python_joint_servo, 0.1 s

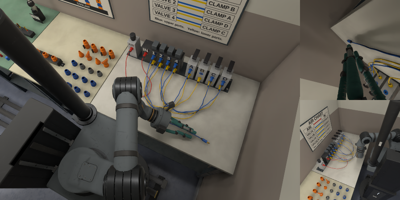R joints -9 -108 82 99 131 -77 113, 337 345 52, 90 12 -41, -41 -5 -91, 27. Torso joints 872. Base. Camera 304 59 979, -22 35 -91, 90 43 -5
arm.servo_j([-0.160, -1.886, 1.426, 1.736, 2.285, -1.349, 1.972])
arm.gripper.move(0.027)
torso.move(0.872)
base.move(0.000, 0.000, 0.000)

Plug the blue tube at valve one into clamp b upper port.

arm.servo_j([-0.167, -1.875, 1.446, 1.719, 2.291, -1.345, 1.973])
